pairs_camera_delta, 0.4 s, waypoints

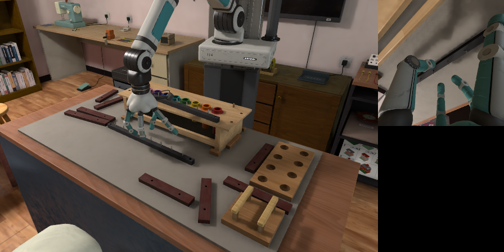R -158 15 976, 1 87 50, -59 40 -70, 49, tips 0 -33 146, 112 -36 130, 19 27 146, -19 27 146, -111 -36 131. Base. Camera 571, 0 -87 -50

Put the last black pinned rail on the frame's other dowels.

position x=+2 y=+9 z=+5 grip=-5 thumb thumb_x=+0 thumb_y=+4 thumb_z=+0 index index_x=+0 index_y=+0 index_z=+0 middle middle_x=-2 middle_y=-4 middle_z=+0 ring ring_x=+3 ring_y=-3 ring_z=+0 little little_x=-2 little_y=-1 little_z=-2
